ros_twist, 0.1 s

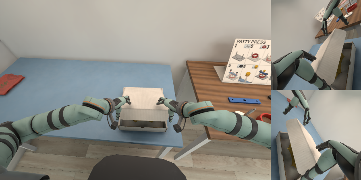R 365 -106 212, 9 11 -99, 82 55 13, 81, tips 13 -10 103, 18 89 104, 3 89 105. L 357 87 213, 10 -11 -99, -87 48 -14, 81, tips 13 11 103, 17 -85 105, 3 -89 105. Base. Head 5 50. Camera 77 7 716, 63 6 -78, 9 -100 0

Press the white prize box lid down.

right_twist: {linear: {x: -0.014, y: 0.005, z: -0.060}, angular: {x: -0.01, y: -0.22, z: 0.09}}
right_gripper: {position: 0.081}
right_thumb: {thumb_x: 0.000, thumb_y: 0.000, thumb_z: 0.000}
right_index: {index_x: 0.000, index_y: 0.000, index_z: 0.000}
right_middle: {middle_x: 0.000, middle_y: 0.000, middle_z: 0.000}
left_twist: {linear: {x: -0.013, y: -0.004, z: -0.056}, angular: {x: -0.08, y: -0.18, z: -0.07}}
left_gripper: {position: 0.081}
left_thumb: {thumb_x: 0.000, thumb_y: 0.000, thumb_z: 0.000}
left_index: {index_x: 0.000, index_y: 0.000, index_z: 0.000}
left_middle: {middle_x: 0.000, middle_y: 0.000, middle_z: 0.000}
cmd_vel: {linear: {x: 0.000, y: 0.000}, angular: {z: 0.00}}
head: {pan: 0.00, tilt: 0.00}
